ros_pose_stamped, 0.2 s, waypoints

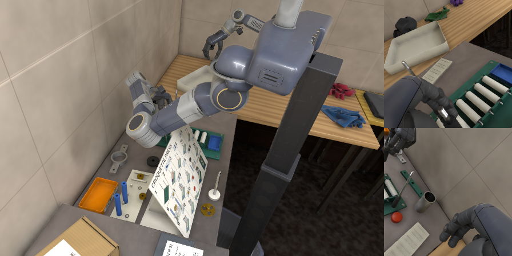R 422 -401 1157, 0 0 -100, 71 70 0, 27, tips 15 26 124, 24 68 126, 6 68 125, -10 40 66, -22 39 60. L 430 -7 1004, -29 -2 -96, 2 100 -3, 12, tips 15 -34 124, 23 -60 125, 6 -61 124, -10 -43 56, -22 -42 51. Base. Camera -123 825 1744, 34 -69 -63, -85 -52 10
right_pose: {position: {x: 0.4219, y: -0.4006, z: 1.1574}, orientation: {x: -0.385, y: -0.923, z: -0.002, w: 0.002}}
right_gripper: {position: 0.0273}
right_thumb: {thumb_x: 0.0152, thumb_y: 0.0257, thumb_z: 0.1245}
right_index: {index_x: 0.0237, index_y: 0.0679, index_z: 0.1257}
right_middle: {middle_x: 0.0060, middle_y: 0.0682, middle_z: 0.1253}
right_ring: {ring_x: -0.0098, ring_y: 0.0403, ring_z: 0.0658}
right_little: {little_x: -0.0216, little_y: 0.0393, little_z: 0.0595}
left_pose: {position: {x: 0.4304, y: -0.0075, z: 1.0042}, orientation: {x: -0.014, y: -0.989, z: 0.014, w: 0.147}}
left_gripper: {position: 0.0117}
left_thumb: {thumb_x: 0.0151, thumb_y: -0.0342, thumb_z: 0.1239}
left_index: {index_x: 0.0231, index_y: -0.0604, index_z: 0.1249}
left_middle: {middle_x: 0.0064, middle_y: -0.0612, middle_z: 0.1245}
left_ring: {ring_x: -0.0105, ring_y: -0.0428, ring_z: 0.0558}
left_little: {little_x: -0.0220, little_y: -0.0415, little_z: 0.0511}
base: {forward: 0.0000, left: 0.0000, turn_left: 0.000}

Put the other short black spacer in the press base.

right_pose: {position: {x: 0.4218, y: -0.4008, z: 1.1573}, orientation: {x: -0.385, y: -0.923, z: -0.004, w: 0.000}}
right_gripper: {position: 0.0282}
right_thumb: {thumb_x: 0.0144, thumb_y: 0.0251, thumb_z: 0.1245}
right_index: {index_x: 0.0237, index_y: 0.0668, index_z: 0.1257}
right_middle: {middle_x: 0.0059, middle_y: 0.0684, middle_z: 0.1262}
right_ring: {ring_x: -0.0099, ring_y: 0.0404, ring_z: 0.0658}
right_little: {little_x: -0.0214, little_y: 0.0393, little_z: 0.0596}
left_pose: {position: {x: 0.4309, y: -0.0074, z: 0.9502}, orientation: {x: -0.013, y: -0.985, z: 0.015, w: 0.170}}
left_gripper: {position: 0.0000}
left_thumb: {thumb_x: 0.0168, thumb_y: -0.0488, thumb_z: 0.1188}
left_index: {index_x: 0.0227, index_y: -0.0534, index_z: 0.1228}
left_middle: {middle_x: 0.0060, middle_y: -0.0528, middle_z: 0.1211}
left_ring: {ring_x: -0.0107, ring_y: -0.0431, ring_z: 0.0554}
left_little: {little_x: -0.0212, little_y: -0.0405, little_z: 0.0519}
base: {forward: 0.0004, left: -0.0002, turn_left: 0.000}
